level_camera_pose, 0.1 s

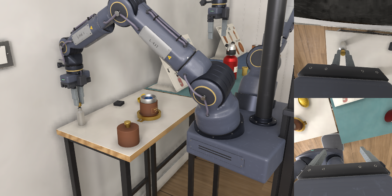R 321 142 1228, 0 100 0, 69 0 73, 110. L -288 356 976, 0 100 -1, 58 0 82, 15. Base. Camera 1277, -1 34 94, 100 4 0
R580536557500600500569500573110 L428589494500600499558500582015 B500500500

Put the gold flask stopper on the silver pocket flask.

L428591494500600499558500582000
